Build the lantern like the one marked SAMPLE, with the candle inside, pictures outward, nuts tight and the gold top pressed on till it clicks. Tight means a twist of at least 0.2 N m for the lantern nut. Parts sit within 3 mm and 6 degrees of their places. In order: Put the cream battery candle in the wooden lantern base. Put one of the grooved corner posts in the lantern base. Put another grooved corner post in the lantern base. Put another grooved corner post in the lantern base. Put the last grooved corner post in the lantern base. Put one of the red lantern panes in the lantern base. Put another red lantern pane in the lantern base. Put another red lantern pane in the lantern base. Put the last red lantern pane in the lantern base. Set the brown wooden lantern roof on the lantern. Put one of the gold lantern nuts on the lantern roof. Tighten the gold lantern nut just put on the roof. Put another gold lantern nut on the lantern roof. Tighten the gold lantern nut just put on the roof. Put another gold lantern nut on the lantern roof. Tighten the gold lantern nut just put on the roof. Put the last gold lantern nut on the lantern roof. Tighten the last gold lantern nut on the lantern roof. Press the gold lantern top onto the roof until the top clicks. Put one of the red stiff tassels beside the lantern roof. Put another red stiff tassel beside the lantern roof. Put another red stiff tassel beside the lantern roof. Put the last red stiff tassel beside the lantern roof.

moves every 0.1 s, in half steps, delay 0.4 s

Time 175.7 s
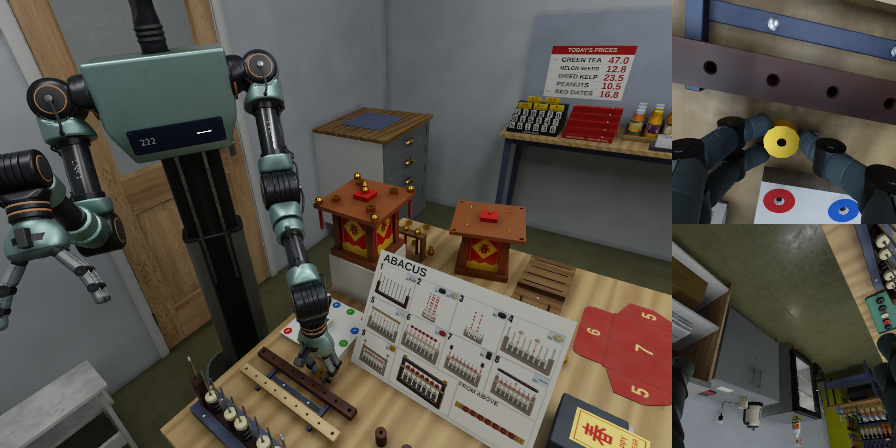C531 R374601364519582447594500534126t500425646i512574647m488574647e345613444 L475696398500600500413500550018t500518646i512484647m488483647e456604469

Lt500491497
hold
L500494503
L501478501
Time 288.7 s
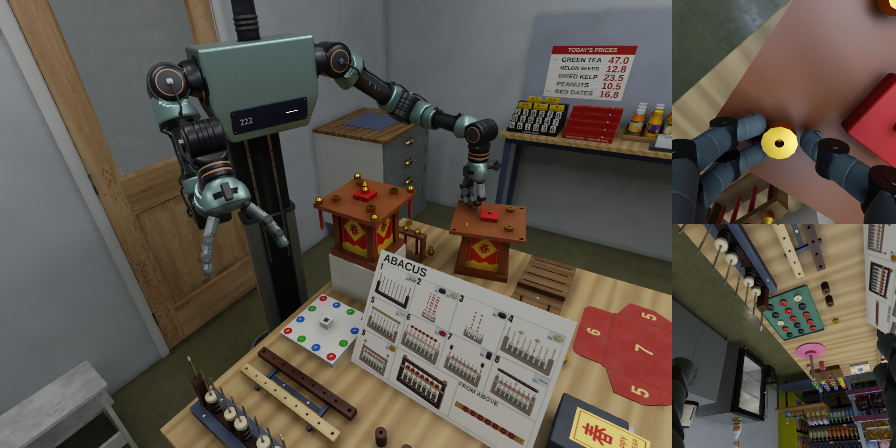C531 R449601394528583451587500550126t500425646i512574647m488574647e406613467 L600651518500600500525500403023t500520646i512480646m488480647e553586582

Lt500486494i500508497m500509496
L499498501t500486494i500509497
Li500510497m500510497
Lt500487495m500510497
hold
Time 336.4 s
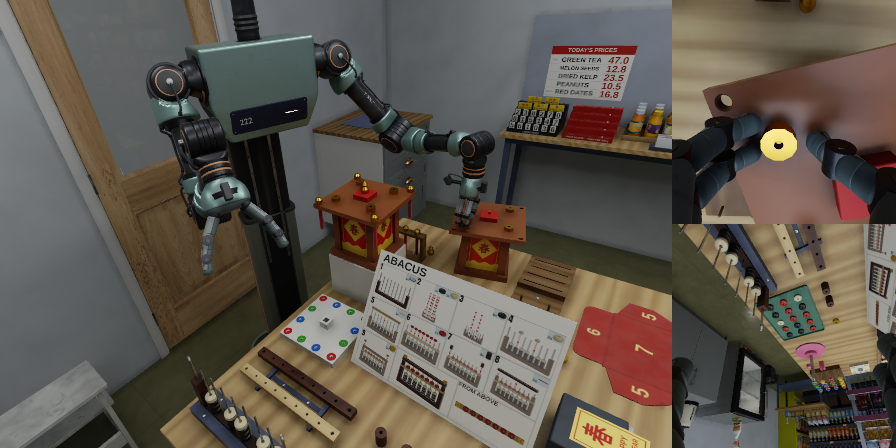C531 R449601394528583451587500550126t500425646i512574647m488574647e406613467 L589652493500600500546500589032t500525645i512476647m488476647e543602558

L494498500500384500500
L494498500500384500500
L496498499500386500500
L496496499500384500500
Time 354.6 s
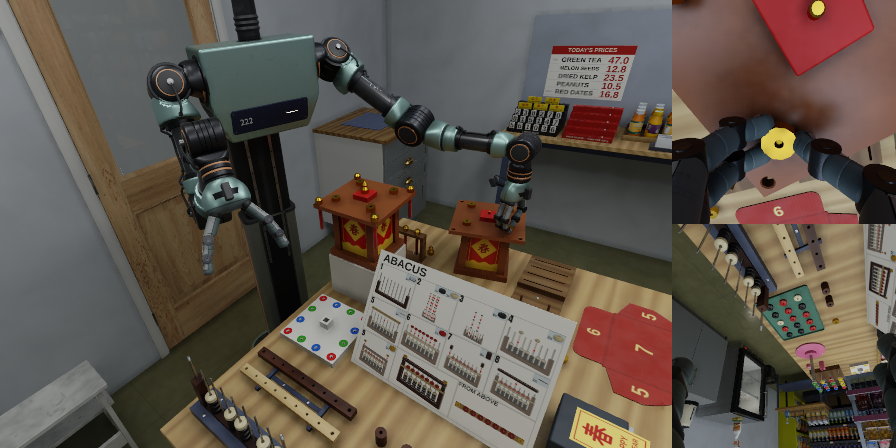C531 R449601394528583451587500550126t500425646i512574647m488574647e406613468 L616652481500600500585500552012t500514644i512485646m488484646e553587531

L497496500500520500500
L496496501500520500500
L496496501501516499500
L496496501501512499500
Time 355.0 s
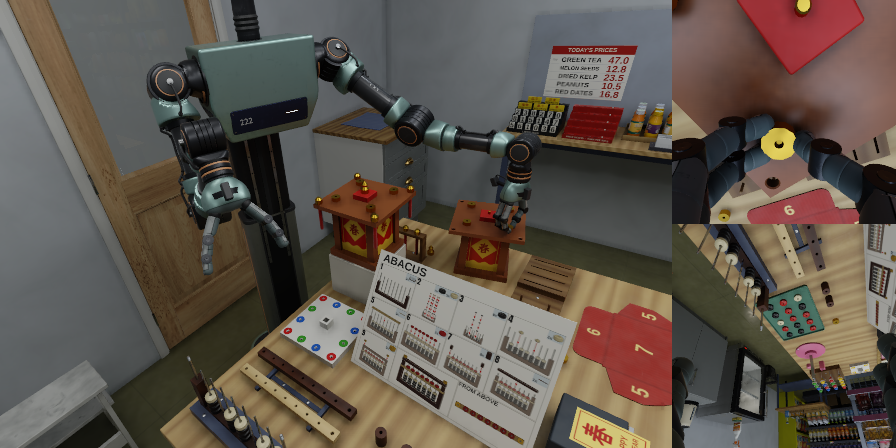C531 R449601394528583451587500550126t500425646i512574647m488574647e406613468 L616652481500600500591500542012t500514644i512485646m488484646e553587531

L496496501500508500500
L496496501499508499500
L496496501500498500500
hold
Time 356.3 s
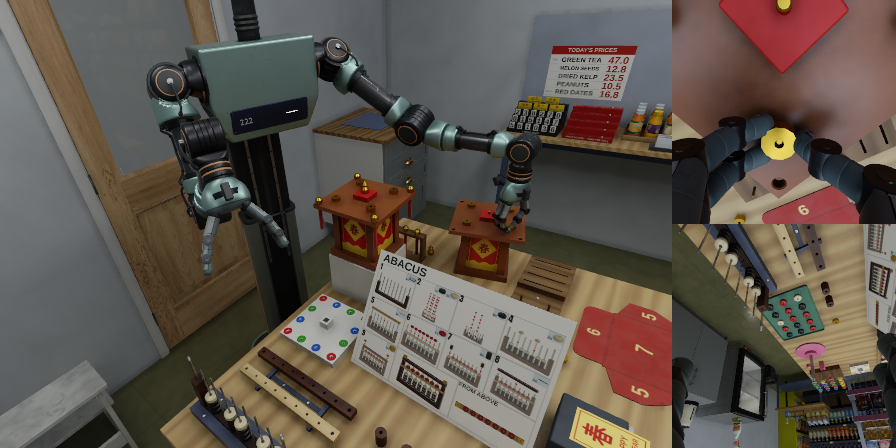C531 R449601394528583451587500550126t500425646i512574647m488574647e406613468 L616652481500600500593500536013t500514644i512485646m488484646e553587530

Lt500507500i500493500m500493500
Li500496500m500496500
L497498503m500499500
hold
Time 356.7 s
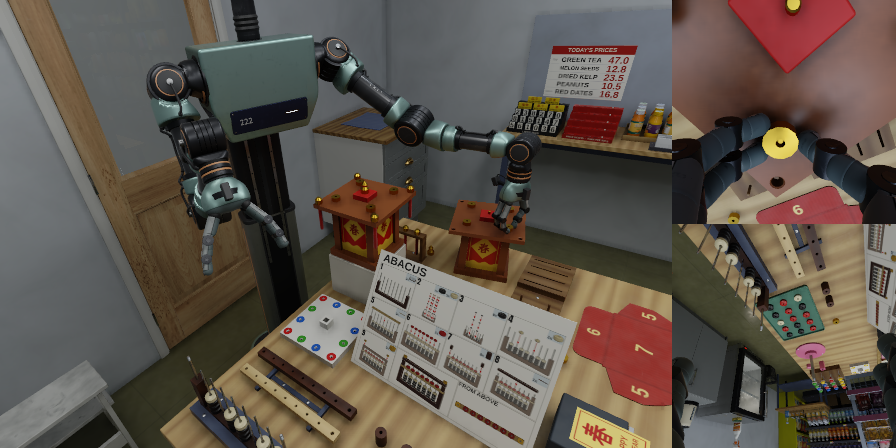C531 R449601394528583451587500550126t500425646i512574647m488574647e406613468 L615652481500600500592500539020t500518645i512481646m488481646e553587531

hold
hold
L496484501t500498500i500502500m500501500
L493470504500502500500t500488497i500509498m500509498
L482464513499506499500t500497500i500502500m500502500
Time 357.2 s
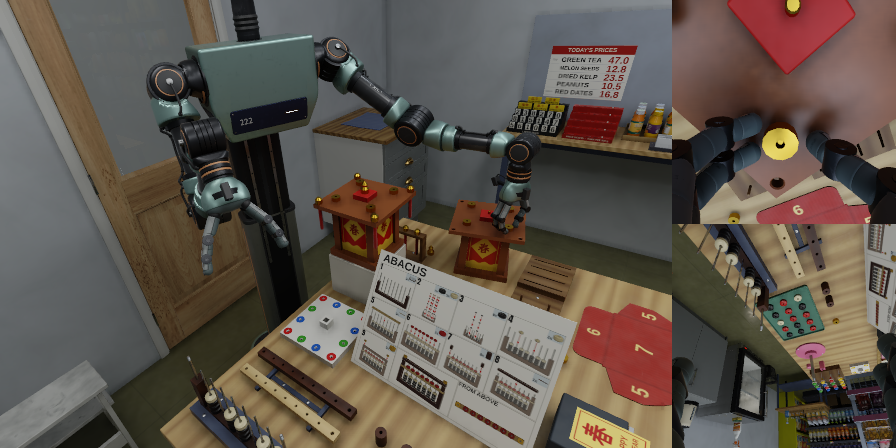C531 R449601394528583451587500550126t500425646i512574647m488574647e406613468 L615652481500600500592500538031t500525645i512476646m488476646e553587531

L465468527501512499500t500487496i500510497m500510498
L445476547501520499500t500505502i500497501m500498501
L429482556500526497500
L416488569500530497500
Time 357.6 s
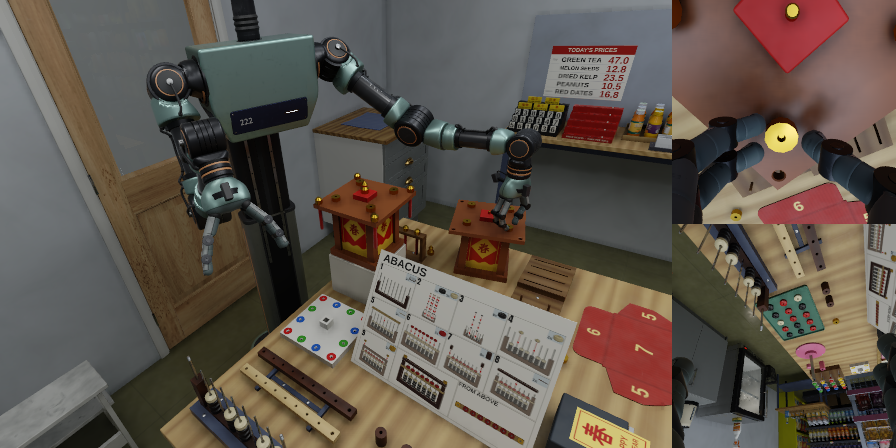C531 R449601394528583451587500550126t500425646i512574647m488574647e406613468 L614647481501600500593499537020t500518644i512481645m488481645e553589534

L406494579500534500500
L399504583500538500500
L401514582501538499500
L405526580500538500500
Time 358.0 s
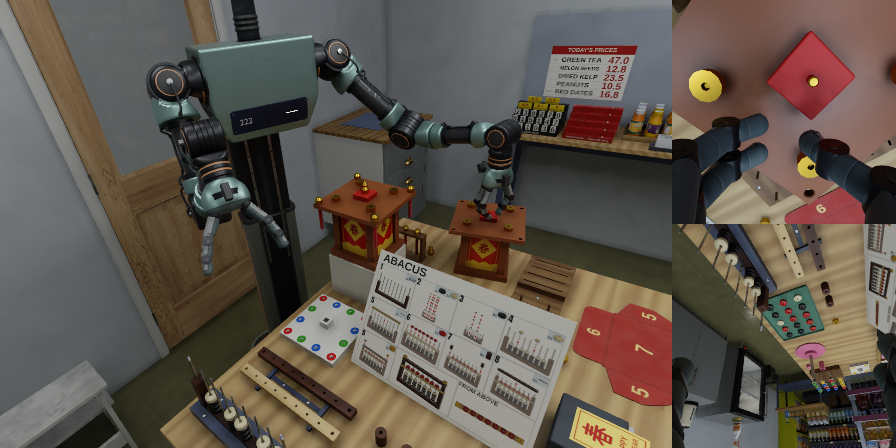C531 R449601394528583451587500550126t500425646i512574647m488574647e406613468 L603644490503600500597497523024t500521645i512480646m488480646e550595547

L412542579500538500500
L428562572500538500500
L449582565499538501500
L469592548500536503500
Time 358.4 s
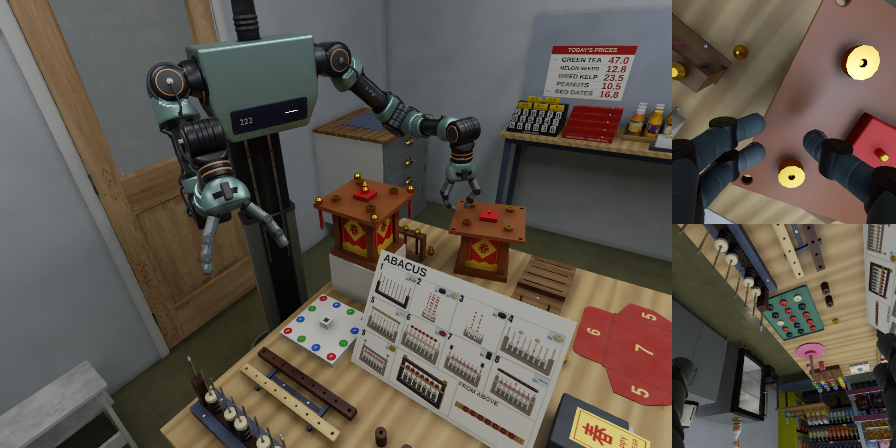C531 R449601394528583451587500550126t500425646i512574647m488574647e406613467 L583646507505600500600495496027t500522646i512479646m488479646e548595576

L487594524501532504500
L497592500501526504500
L504586479503522503500
L503572472503516503500
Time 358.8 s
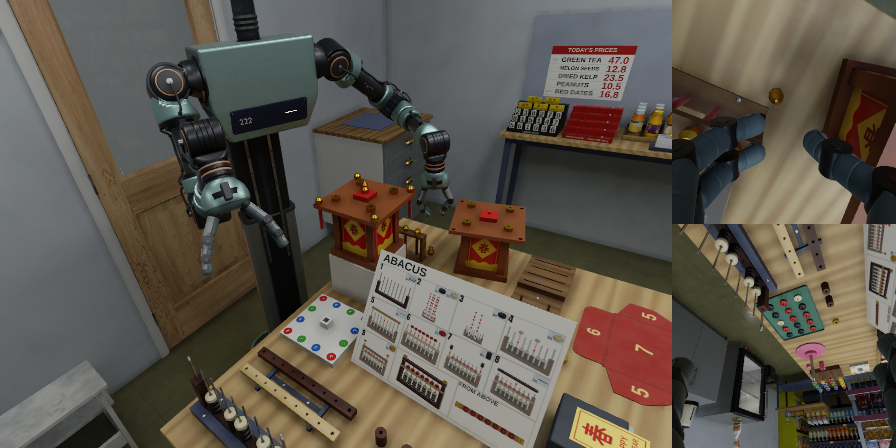C531 R449601394528583451587500550126t500425646i512574647m488574647e406613467 L570660521505600498595495469027t500523646i512479646m488479646e545586596

L499550479501510501500
L499530490
L499510499501502499500
hold
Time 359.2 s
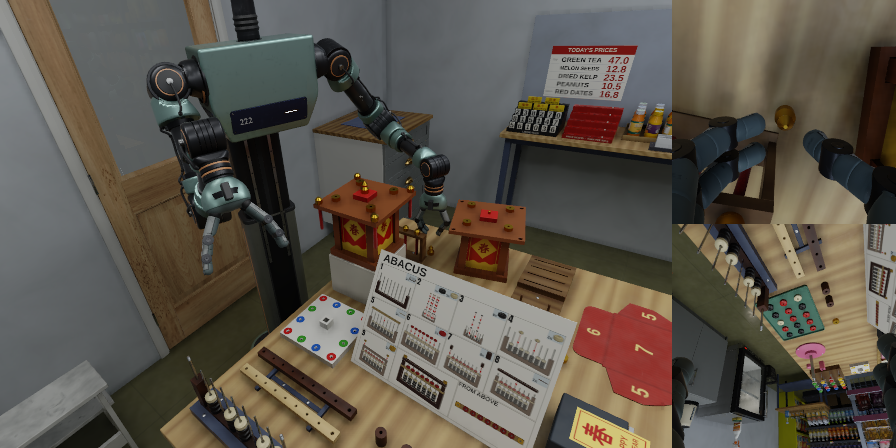C531 R449601394528583451587500550126t500425646i512574647m488574647e406613467 L570680520501600499588499452027t500523646i512479646m488479646e532601590

hold
hold
hold
hold
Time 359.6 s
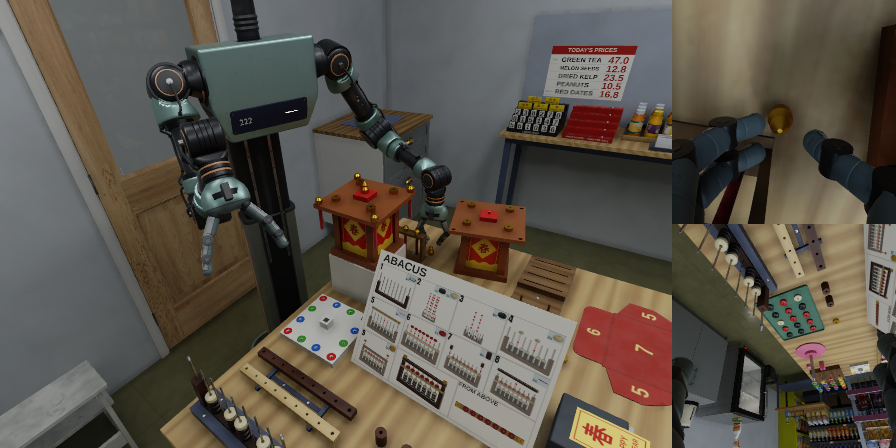C531 R449601394528582451587500550126t500425646i512574647m488574647e406613467 L570685518500600500586500449027t500523646i512479646m488479646e528606583

L500498500
hold
hold
hold
L497510500500498500500
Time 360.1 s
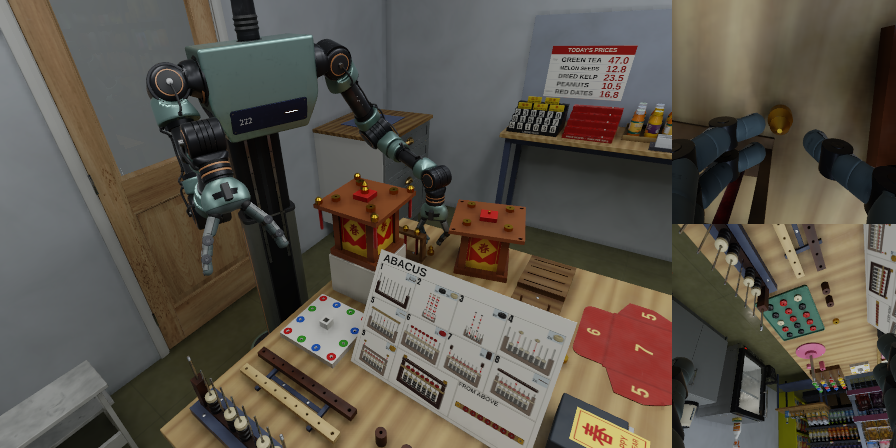C531 R449601394528583451587500550126t500425646i512574647m488574647e406613467 L570685518500600500586500449027t500523646i512479646m488479646e528606583

L497520500499498501500
L497526500
L497528500t500495500i500504500m500503500
L496526501m500504501
L496520501t500495500i500505500
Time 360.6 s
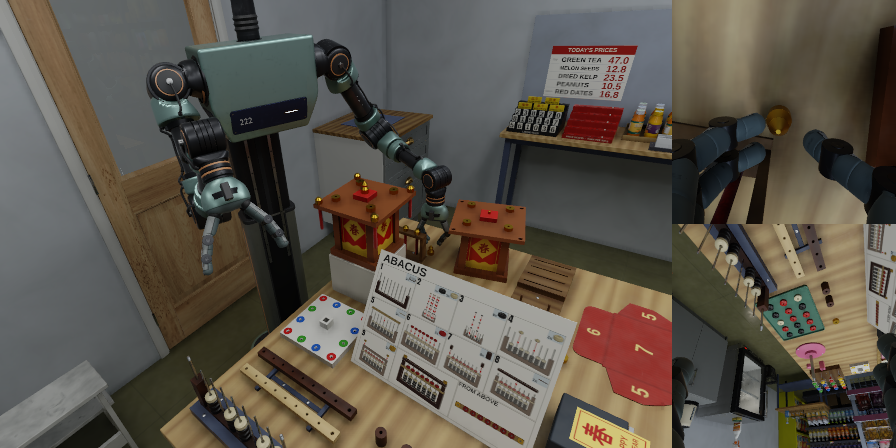C531 R449601394528582451587500550126t500425646i512574647m488574647e406613467 L570687518500600500587500450027t500523646i512479646m488479646e528607582

L499510501t500495500i500505500m500504500
Lt500495500i500505500m500506500
L499498501t500495500i500505500m500506500
Lt500495500i500505500m500505500
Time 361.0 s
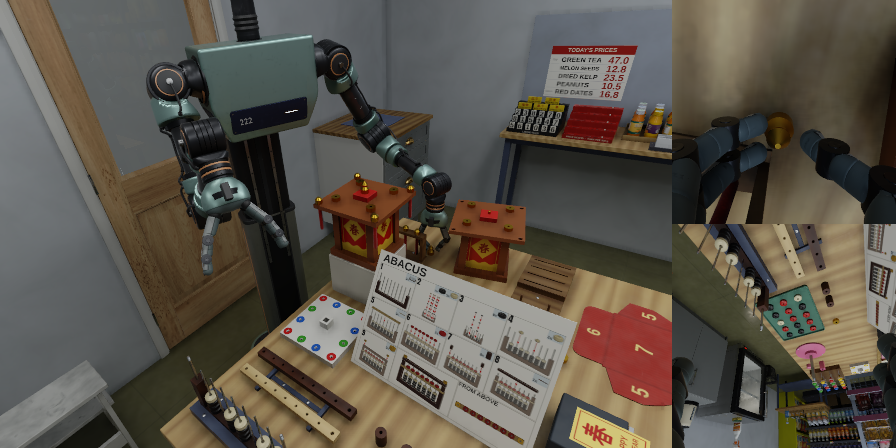C531 R449601394528583451587500550126t500425646i512574647m488574647e406613467 L570692518500600500587500450021t500519646i512481646m488481646e526609580

Lt500499500i500502500m500506500
Li500500499m500507499
Lt500494497i500504498m500504498
Lt500491496i500505498m500504497
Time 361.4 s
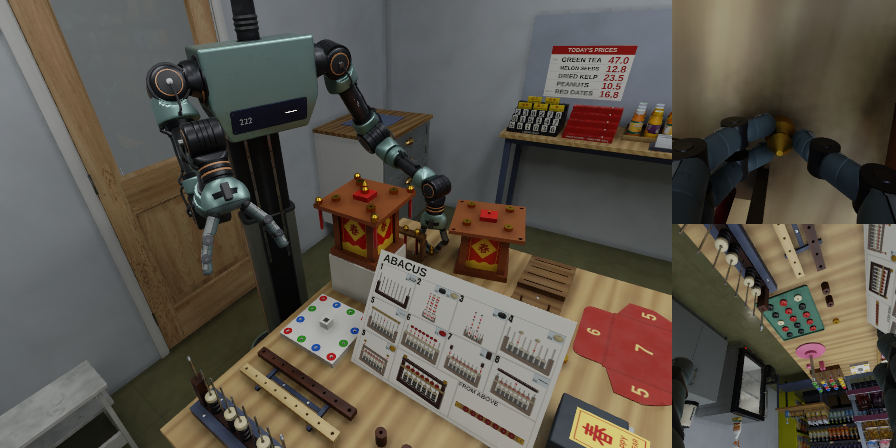C531 R449601394528583451587500550126t500425646i512574647m488574647e406613467 L570694518500600500587500450010t500514646i512487647m488487647e525609579

Lt500491497m500503498
Li500505499m500505498
Lt500491497i500506498m500506498
Li500507497m500507497
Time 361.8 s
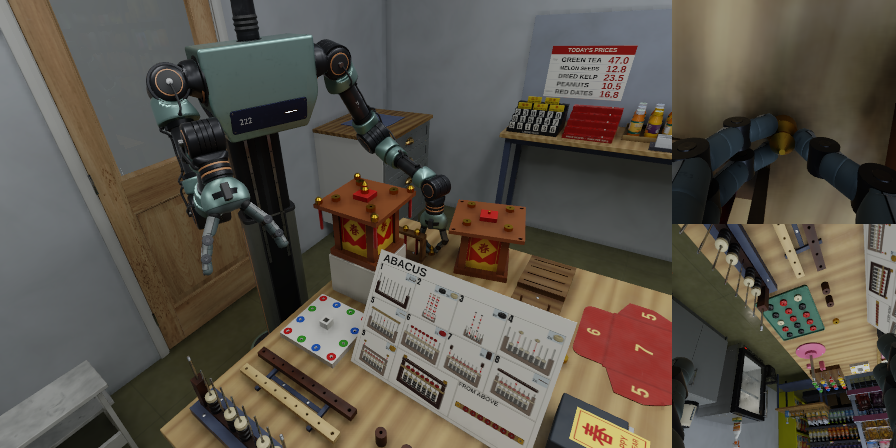C531 R449601394528583451587500550126t500425646i512574647m488574647e406613467 L570694518500600500587500450009t500514646i512488646m488489648e525609579

Lt500490496i500508497m500508497
L499490501i500509497m500509497
L497474503t500489495m500509496
L499448510499500499500t500488495i500511496m500510496
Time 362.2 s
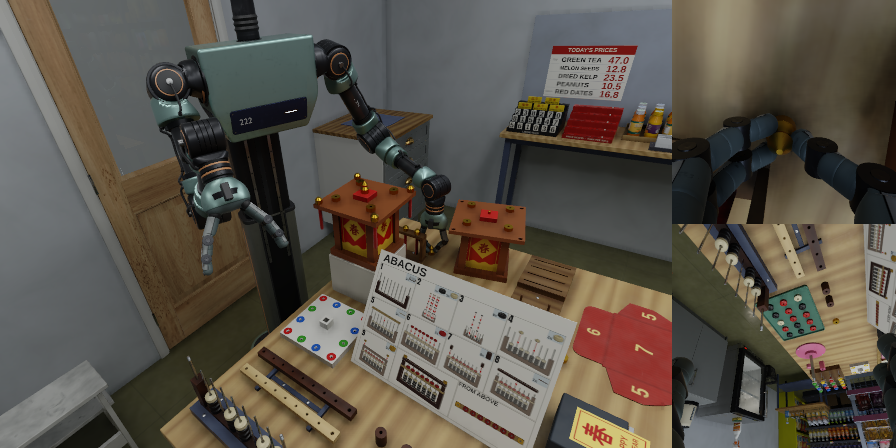C531 R449601394528583451587500550126t500425646i512574647m488574647e406613467 L570694518500600500587500450008t500512646i512487647m488488647e526609579

L500422523
L499402524497500497500t500488495i500512495m500512495
L494390514499498499500
L499388499500496500500
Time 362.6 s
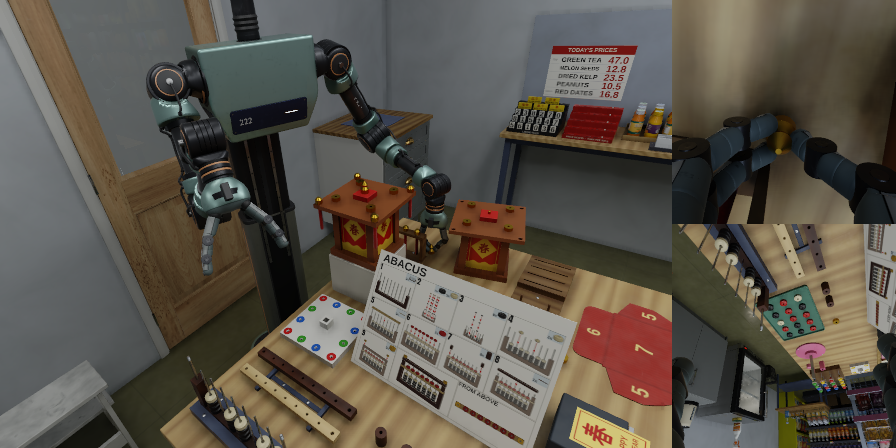C531 R449601394528583451587500550126t500425646i512574647m488574647e406613467 L570690518500600500587500450007t500512645i512487647m488488647e527607582

L510392484501496501500
L531400472501496501500
L554406463501494501500
L572418459501494504500
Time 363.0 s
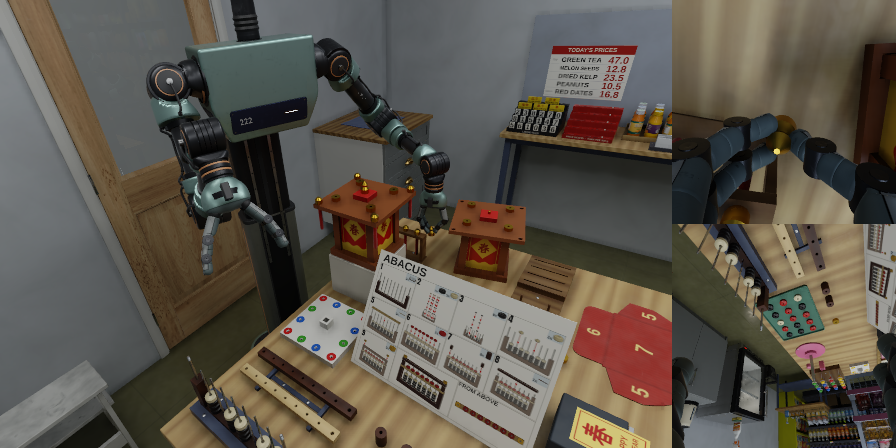C531 R449601394528582451587500550126t500425646i512574647m488574647e406613467 L570673521502600498587498451007t500511645i512487647m488488647e536597593

L586434454501494504500
L592450451501494504500
L593464449501494501500
L586474451501496501500
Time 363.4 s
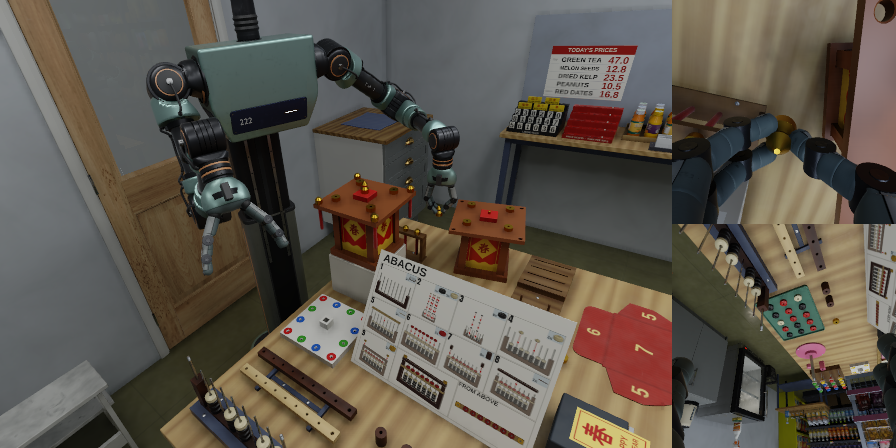C531 R449601394528583451587500550126t500425646i512574647m488574647e406613467 L576652516501600499589499454007t500511645i512487647m488488647e549585592

L574484458501496501500
L552494470
L534504483i500513494
L514508494
